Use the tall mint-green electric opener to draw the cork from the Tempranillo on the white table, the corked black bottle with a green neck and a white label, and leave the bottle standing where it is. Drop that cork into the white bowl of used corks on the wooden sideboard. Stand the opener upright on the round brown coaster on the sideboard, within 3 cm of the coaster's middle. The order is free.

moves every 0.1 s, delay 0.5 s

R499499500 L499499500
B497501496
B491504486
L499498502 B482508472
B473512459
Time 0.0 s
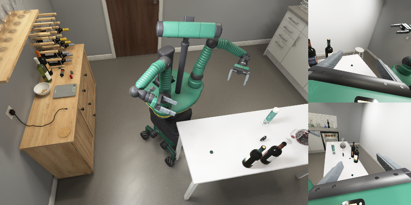C551 R535734426592528472482467407110e520709506 L659756504457526413410498544110e616711569

B466515448
R500497506 B461518439
B456520433
B454521429
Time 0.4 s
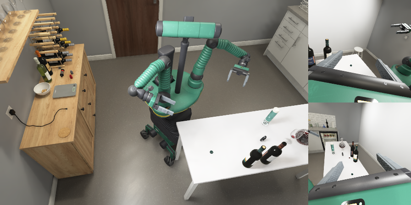C551 R529734430591528468478468408110e518709512 L656756502453526416412498548110e616711571

B454522428
B456521431
B459519436
B464516444
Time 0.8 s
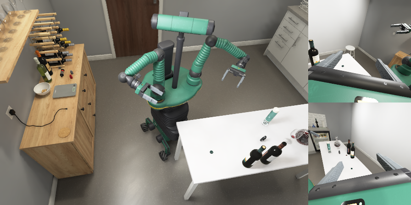C551 R508734451585528455464468413110e511709529 L645756502440526424421498561110e616711575

B470513454
B478509467
B487505480
B496503492
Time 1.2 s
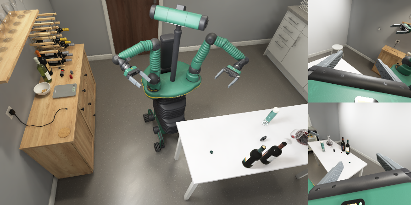C551 R485734485573527437446467423110e505709560 L630756505425526438436498577110e618711582

B502505500
B505511501
B507518500
B509525501
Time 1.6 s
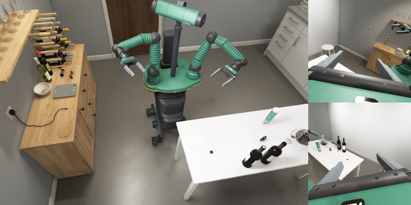C551 R476733507564527428436467430110e505709581 L623756508418525448446499584110e619711586

B512532501
B514538500
B516542500
B518547500
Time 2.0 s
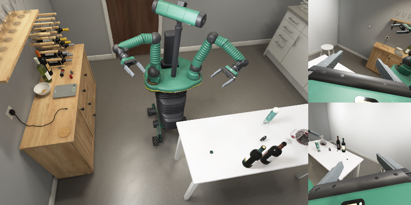C551 R477734506564527428436468431110e507709582 L624756506418526449447499585110e622711586

B520552500
B522556500
B523559500
B523562500
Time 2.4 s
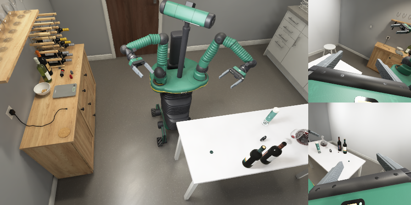C551 R495734503564528428436467431110e522710580 L641756504418526449447498585110e637711583

B524564500
B525565499
B525565499
B524565500
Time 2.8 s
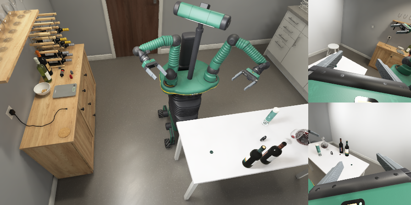C551 R519734497564528428436467431110e546709574 L666756498418526449447498585110e660711578

B524563500
B523561500
B522559500
B521556500
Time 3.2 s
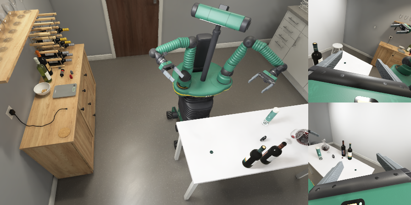C551 R550734491564528428436467431110e576709568 L696756492418526449447498585110e690711571

B520552500
B518547500
B516542500
B514536500
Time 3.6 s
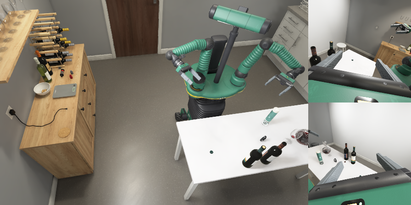C551 R580734485564528428436467431110e605709561 L726756485418526449447498585110e719711565

B511530500
B509524500
B507517500
B504510500
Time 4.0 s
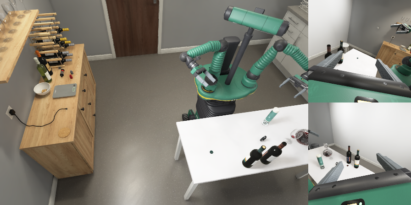C551 R604734480564528428436467431110e630709556 L750756480418525449447498585110e744711560

hold
hold
hold
hold
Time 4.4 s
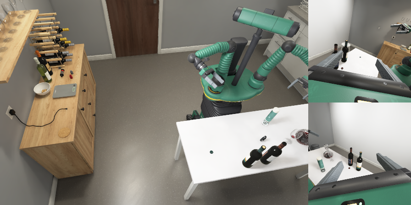C551 R617734477564528428436467431110e644709553 L763756477418525449447498585110e758711556

hold
hold
hold
hold
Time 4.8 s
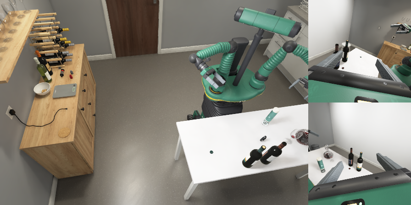C551 R618734476564528428436467431110e647709552 L764756477418526449447498585110e761711556

L499499501
R500501497502500500500 L500504501
R502504494503501500500 L500509502
R504507488506501500500 L501517503501500499500
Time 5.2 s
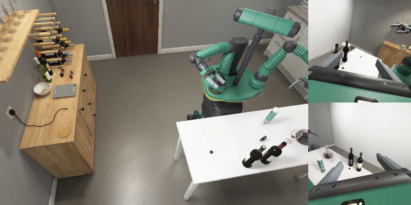C551 R618734476564528428436467431110e647709552 L764756477418526449447498585110e761711556

R505510483509501500500 L502526505501500498500
R507515476512502500500 L503536507501500498500
R510519470514503500500 L503543508501501497500
R514521466515504501500 L503548508502501497500
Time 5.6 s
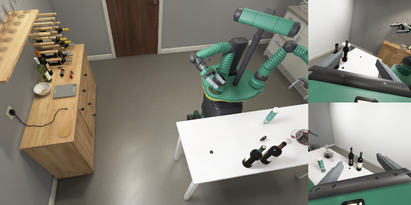C551 R618734476564529428436469430110e647709552 L764757477418526449447498585110e762711556

R516521463516506501500 L504551508502500497500
R519521462515506502500 L504551509502500496500e530516507
R522520461513506503500 L504551509502500496500
R525518462511507504500 L504551509502500496500
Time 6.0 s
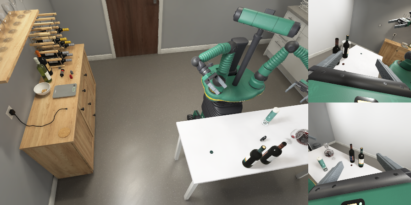C551 R620740467562539432434479428110e646709551 L765770479418527449447499585110e767713557

R527515463509508504500 L503552509502500496500
R531511464507507503500 L503552510502500496500
R534509465505507503500 L503551510502500496500
R536506467503507502500 L504548509502501496500
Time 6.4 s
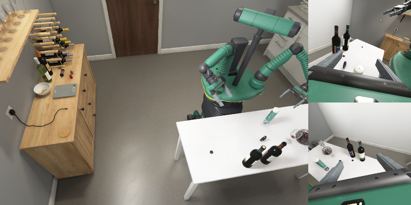C551 R628750451557554439430495429110e645709547 L766792483419531451448499585110e780719560

R538502470501506502500 L503545508502501496500e523526500
R539499473499506501500 L502539507502500496500
R537497476498505500500 L502531506
R532496482498504499500 L501520505501500498500
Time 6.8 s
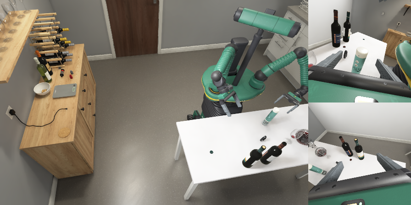C551 R640756434549565442423501436110e644709543 L768815486420535452448499585110e794729561

R526496486498503499500 L500512503
R518496491 L499505502
R511497495498501500500
R504498498
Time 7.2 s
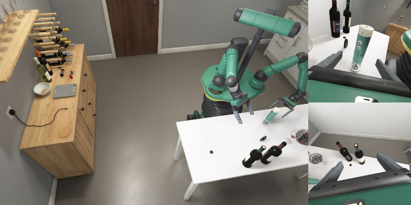C551 R656758421543567440418501443110e644709539 L769834489421539453449500586110e804741561

hold
R499498501500500499500
hold
hold
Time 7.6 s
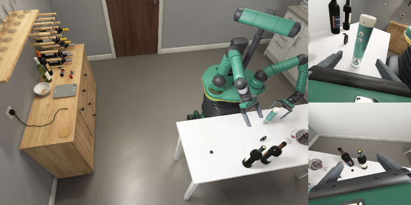C551 R667757415541566437416500445110e644709536 L770839490421540453449500586110e807745560

hold
hold
R498498502 L499497501
R497498502
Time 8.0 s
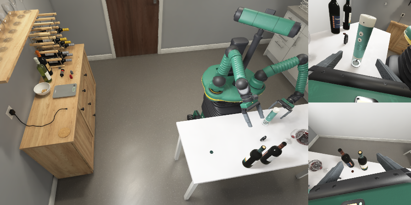C551 R668757415541566437416500446110e644709536 L770839490421540453449500586110e807745560

hold
L498498501
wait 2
L494501497500500499480
L489504493
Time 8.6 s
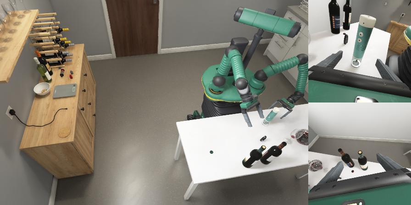C551 R667757415541566437416500446110e644709536 L770838490421540453449500586110e807744560

L480508488500499500500
L474512483500498500479
L471513482
L473512483
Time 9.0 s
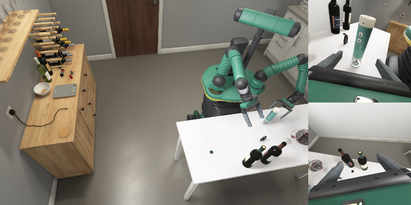C551 R667757415541566437416500446110e644709536 L770839490422540453449500586110e807744560

L478509486
L482507490
L488504494
L493502497
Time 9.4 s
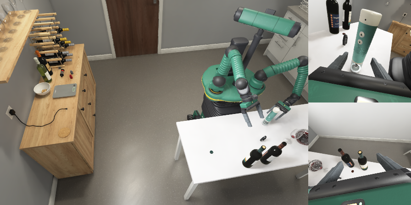C551 R667757415541566437416500446110e644709536 L761843484422540452448500585070e809747557

hold
hold
hold
L499498501500500500460
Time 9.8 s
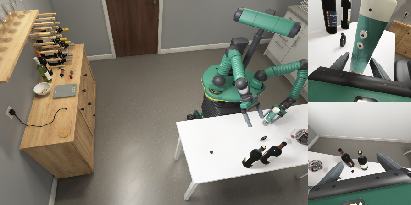C551 R667757415541566437416500446110e644709536 L751848478422540452448500585070e812754552

L499498500500500500460
L499499500500500500460
L499499501500500500460
L499499501500500500490
L499499501500500500490
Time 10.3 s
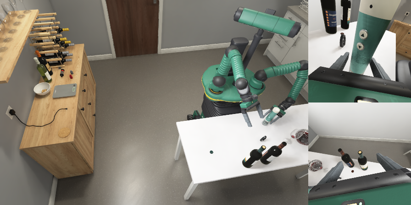C551 R667757415541566437416500446110e644709536 L751848478422541452447500585070e812754552

L499499501500500500490
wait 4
L499496501
L499492501
L498484499500499500500
L496477497
L492469492e489479504
L488464486499499500500e486477502
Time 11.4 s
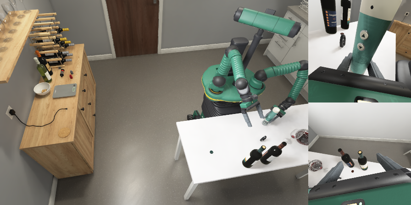C551 R667757415541566437416500446110e644709536 L751848478422541452447500585047e812754552

L484462479499498500500e484476497
L479461474499498501500e484479493
L475462469499498501500
L473464465499497500500
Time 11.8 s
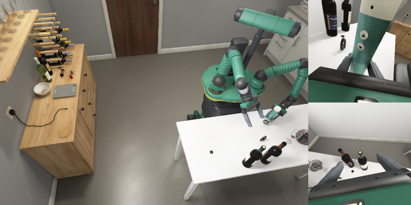C551 R667757415541566437416500446110e644709536 L750841477423541451446500584047e810749553

L472465464499497500500
L472465464
L473465464499497501500
L473464463
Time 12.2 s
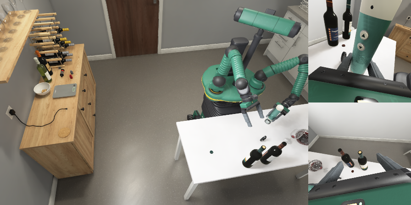C551 R667757415541566436416500446110e644709536 L741824465424541449444499583047e801737550

L473464463499497500500
L473464463499497500500
L472464464499497500500
L473464464499497500500
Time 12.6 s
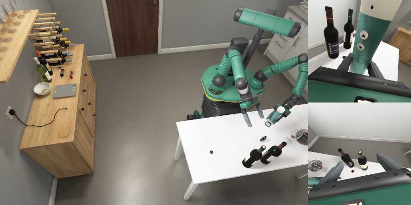C551 R667757415541566436416500446110e644709536 L731812451425541448442499582047e795732545

L473464463498497500500
L474464463498497500500
L474464463499497500500
L474464463499497500500
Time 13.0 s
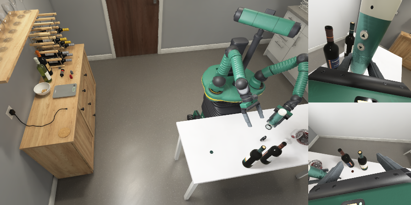C551 R667757415541566436416500446110e644709536 L718797434428542445439499579047e784725535

L474464463499497500500
L474466463499497500500
L474470463499497500500
L475476463499497500500
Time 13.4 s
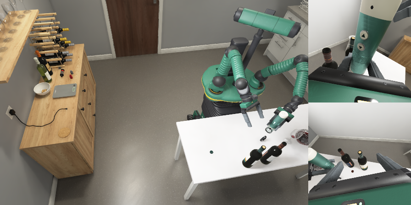C551 R667757415541566436416500446110e644709537 L706783418430541442436499577047e773722527

L476483464498497500500
L477489466498497500500
L480496470499497500500
L484500476
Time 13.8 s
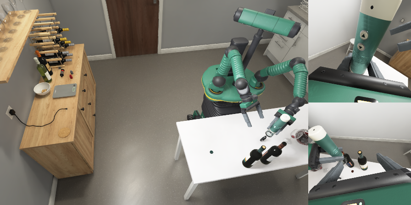C551 R667757415541565436416500446110e644709537 L694770403431542441434499575047e762722517

L490501484
R501498502 L495500490
L499499496499499500500
L500498500
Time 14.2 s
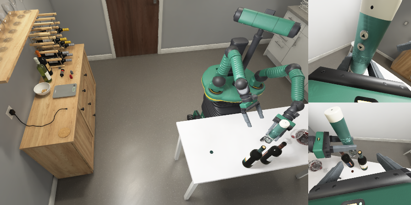C551 R667757415541565436416500446110e644709537 L684766390433541439432499574047e754726508

hold
hold
hold
hold
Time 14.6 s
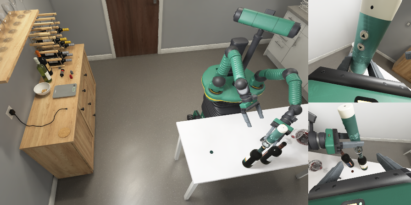C551 R667757415541566437416500446110e644709537 L680767384433541438432500573047e748731501

hold
L503497502
hold
hold
L501498502
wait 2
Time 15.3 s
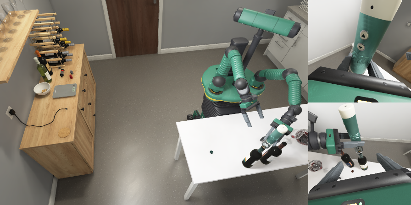C551 R667757415541566437416500446110e644709537 L680767383434541437431500573047e748732501

R505498496500500500475 L501499502
R510499489500500500460 L500502502
R516500479500500500461 L500507501
R521500472 L500510500
R523502470 L500511500
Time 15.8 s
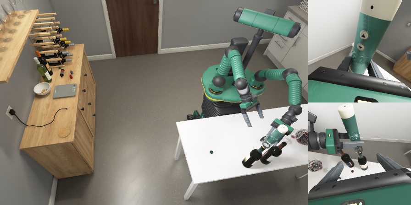C551 R667757415541566437416500446110e644709537 L680767383434541437431500573047e748732501

R522503471 L500511501
R520503474 L501510502
R518503476 L501509503
R516503479 L500508503
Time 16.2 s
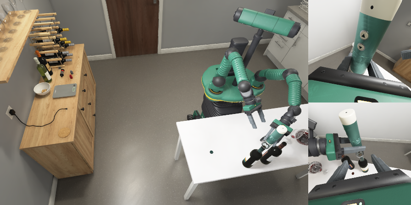C551 R673757406541566437416500446065e643710528 L680770383434541437431500572047e749733500

R513502482 L501506502
R510501487 L501503502
R508501491499500500476 L501502502
R505500494
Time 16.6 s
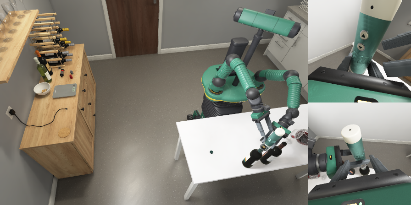C551 R680759395541566437416501446065e642712518 L680775383434541437431500572047e750734499

R503499497
L501502501500500500500
hold
hold
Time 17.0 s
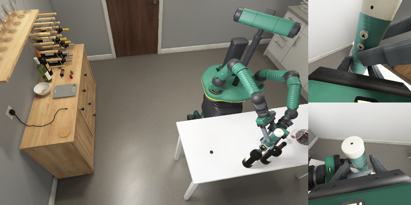C551 R685761387541566437416500446059e644716508 L680778383434540437431500572047e752735499

R500498499499501500490
hold
hold
hold
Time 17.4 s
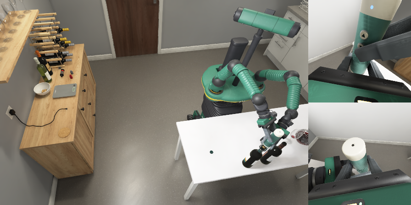C551 R686761387541566437416500446047e644717507 L680778383434541437431500572047e751735498

hold
hold
hold
hold
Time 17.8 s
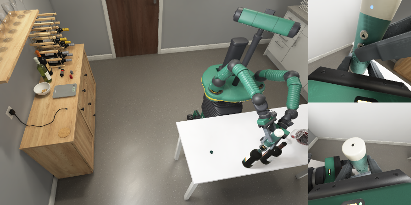C551 R686761387541566437416500446047e644717507 L680778383434540437431500572047e751735498

hold
hold
hold
hold
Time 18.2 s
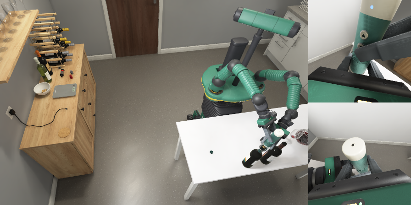C551 R686761387541566437416500446047e644717507 L680778383434540437431500572047e751735498

hold
hold
hold
hold
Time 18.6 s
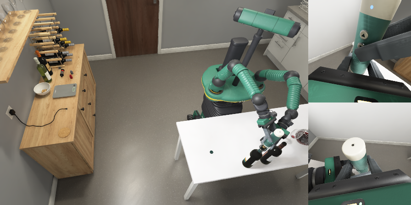C551 R686761387541566437416500446047e644717507 L680778383433540437431500573047e752735498

hold
hold
hold
hold
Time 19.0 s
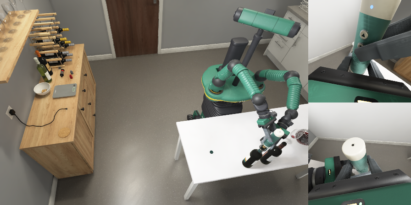C551 R686761387541566437416500446047e644717507 L680778383433540437431500573047e752735498

hold
hold
hold
hold
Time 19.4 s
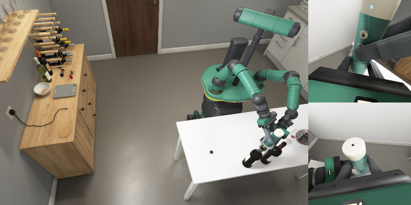C551 R686761387541566437416500446047e644717507 L680778383434540437431500572047e752735498

hold
hold
hold
hold
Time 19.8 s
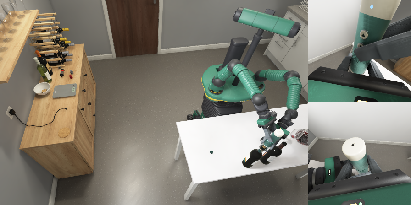C551 R686761386541566437416500446047e644717507 L680778383434540437431500572047e752735498

hold
hold
hold
hold
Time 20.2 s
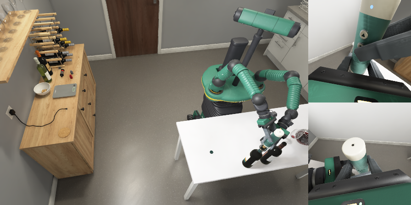C551 R686761386541566437416500446047e644717507 L680778383434540437431500572047e752735498

hold
hold
hold
hold
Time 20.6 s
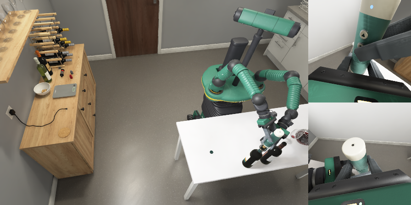C551 R686761386541566437416500446047e644717507 L680778383434540437431500572047e752735498

hold
hold
hold
hold
